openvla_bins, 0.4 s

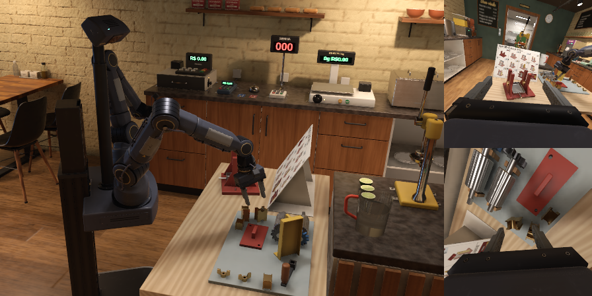R 128 192 1641, 25 89 38, -88 37 -30, 60. L -199 -137 2055, 94 21 -28, -32 22 -92, 110. Base. Camera 886, 3 -93 -36

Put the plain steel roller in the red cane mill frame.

155 138 108 135 184 145 138 128 128 128 128 128 128 255 128 128 128
